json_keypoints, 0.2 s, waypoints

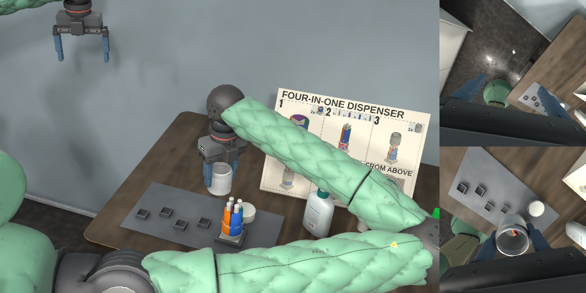R 486 -436 922, 1 1 -100, 47 -88 0, 59. L 793 -75 1095, 0 0 -100, 0 -100 0, 110. Camera -445 -336 1661, 82 -8 -57, -6 -100 5
{"right": {"points": [484.2, -437.5, 1042.4, 467.3, -401.7, 922.4, 504.3, -471.2, 922.3]}, "left": {"points": [793.6, -75.1, 1215.3, 793.4, -139.8, 1095.1, 793.4, -9.8, 1095.4]}}

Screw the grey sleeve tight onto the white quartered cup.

{"right": {"points": [455.7, -465.0, 1043.6, 440.5, -434.0, 923.6, 471.0, -495.7, 923.5]}, "left": {"points": [794.7, -74.5, 1214.4, 794.5, -139.3, 1094.3, 794.4, -9.3, 1094.4]}}
